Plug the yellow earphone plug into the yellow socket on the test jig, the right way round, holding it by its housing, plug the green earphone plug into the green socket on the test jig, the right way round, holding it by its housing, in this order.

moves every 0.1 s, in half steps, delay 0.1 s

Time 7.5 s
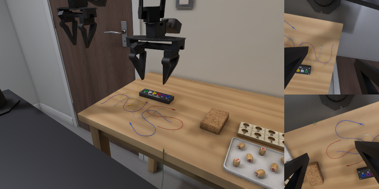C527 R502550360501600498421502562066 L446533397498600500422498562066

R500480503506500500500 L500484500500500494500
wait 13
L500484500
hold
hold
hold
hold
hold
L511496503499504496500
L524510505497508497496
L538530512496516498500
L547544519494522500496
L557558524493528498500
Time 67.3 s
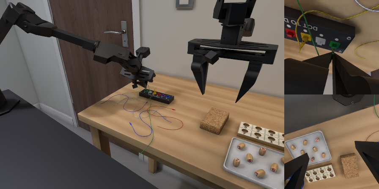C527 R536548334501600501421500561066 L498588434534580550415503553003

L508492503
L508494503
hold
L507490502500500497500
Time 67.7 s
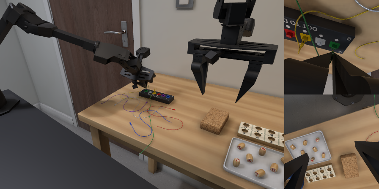C527 R536548334501600501421500561066 L498588434534579550415503553003

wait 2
L504494502
L501498499499500499500
L500504500
L497510500499498501500
L496514498
L493520498497498503500
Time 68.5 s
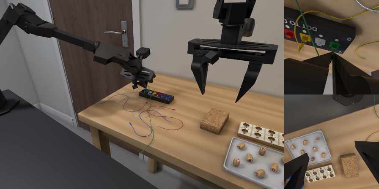C527 R536548334501600501421500561066 L499588434534579551415503553003

L492524497498498504500
L489526497497498506500
hold
hold
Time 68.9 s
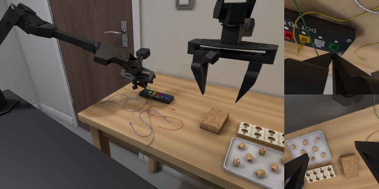C527 R536548334501600501421500561066 L498589434534579551415502553003

L489524497
L489526497
hold
L489528497
hold
hold
L487530495
hold
hold
L486532494495498507500
hold
hold
hold
L486532497
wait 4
L487534495
hold
hold
hold
L487528495498498504500
L489522494500498503500
L490516495501498501500
L492510494501498499500
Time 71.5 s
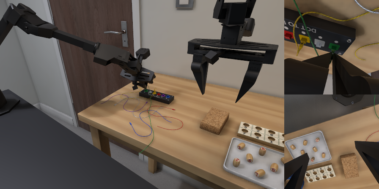C527 R536548334501600501421500561066 L498589434534579551415503553003

L493506493503500497500
L496500493504500496500
L498494491504500496500
L499488493503500494500
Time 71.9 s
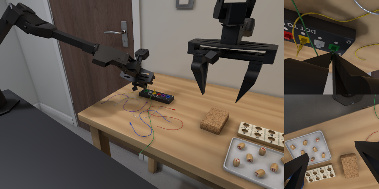C527 R536548334501600501421500561066 L498589434536577553415503553003

hold
hold
L498494491499500499500
L495504491499500501500
L493512490497498503500
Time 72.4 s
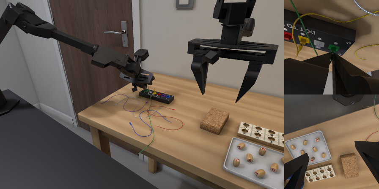C527 R536548334501600501421500561066 L498589434537575555415503553003

L491520490497498506500
L491522490
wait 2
L496504493497500503500
L502486496499500499500
L507470499500500494500
L514456501502500490500
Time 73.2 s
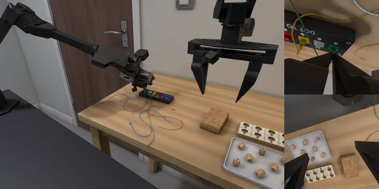C527 R536548334501600501421500561066 L498589434537575555415503553003

L515452502
hold
hold
L513456502502500490511
L513460502
L511460501500500492500
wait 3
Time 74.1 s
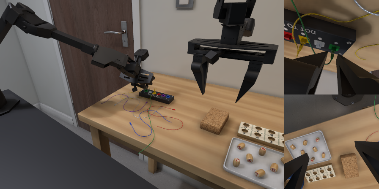C527 R536548334501600501421500561066 L498589434537575555415503553014

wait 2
L501442486
L487422468
L474402445
L470394425
L472408428
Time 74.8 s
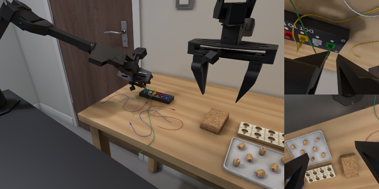C527 R536548334501600501421500561066 L495586432536576555415502552014

L479426444
L489442470
hold
hold
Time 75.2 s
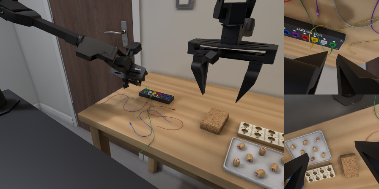C527 R536548334501600501421500561066 L491580422537575554415503553014

hold
hold
hold
hold
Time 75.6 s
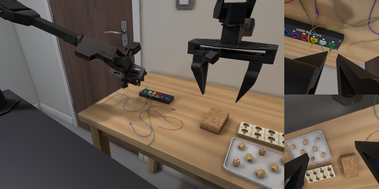C527 R536548334501600501421500561066 L490579422536575555415503553014

hold
hold
hold
hold
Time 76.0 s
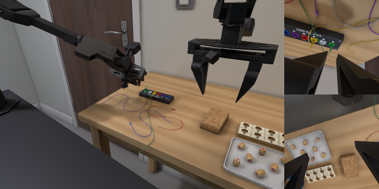C527 R536548334501600501421499561066 L490579422536575555415503553014

done
